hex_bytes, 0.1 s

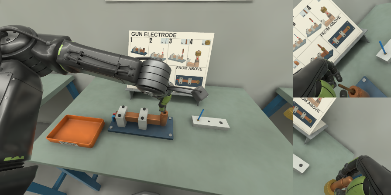R 467 225 223, 0 100 0, 13 0 99, 11, tips 15 33 124, 24 60 125, 6 59 125, -10 43 56, -22 41 51. L 72 313 307, 1 100 6, -39 6 -92, 9, tips 17 -30 106, 18 -64 108, 7 -44 74, -10 -40 66, -21 -39 60. Base. Head 9 41. Camera 1309, 0 66 75, 100 0 0

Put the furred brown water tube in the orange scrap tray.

800800800800800800FFF800800800800800800800800800800800800800800800801802808800800800E71800800800800800800800800800800800800800800800800800800800800
